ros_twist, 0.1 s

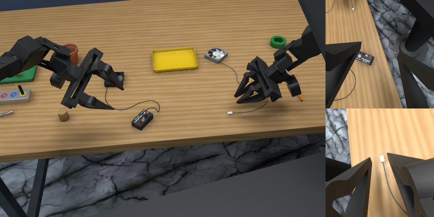R 396 -198 861, 11 67 -73, 98 -19 -3, 24. L 390 147 977, -22 -67 -71, -73 60 -34, 54. Camera -244 165 1567, 68 -15 -72, -27 -96 -5

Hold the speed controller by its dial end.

right_twist: {linear: {x: 0.003, y: 0.008, z: -0.032}, angular: {x: -0.12, y: -0.06, z: -0.02}}
right_gripper: {position: 0.024}
left_twist: {linear: {x: 0.083, y: -0.100, z: -0.048}, angular: {x: 0.18, y: -0.76, z: -1.09}}
left_gripper: {position: 0.054}
